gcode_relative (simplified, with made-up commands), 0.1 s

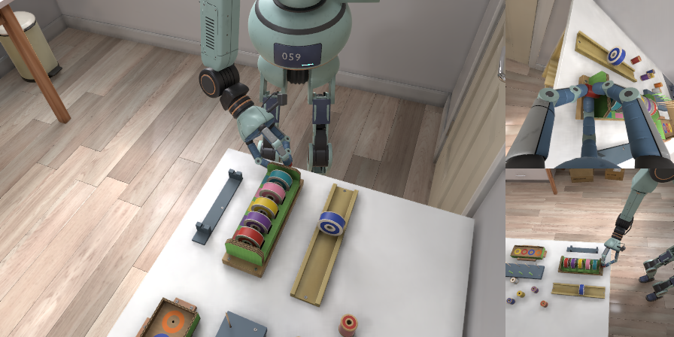R 509 -13 52, 57 65 -50, 81 -55 22, 12, tips 0 -12 144, 13 6 145, -14 6 146. Camera 1127 25 757, -64 -12 -76, -11 99 -6

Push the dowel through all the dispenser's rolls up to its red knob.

G91 G1 X0.0 Y0.0 Z0.0 A0.0 B0.0 C0.0 S0.0
M100 (thumb) 0.0 -2.2 1.1
M100 (index) 2.1 1.8 2.0
M100 (middle) -2.8 0.8 2.9
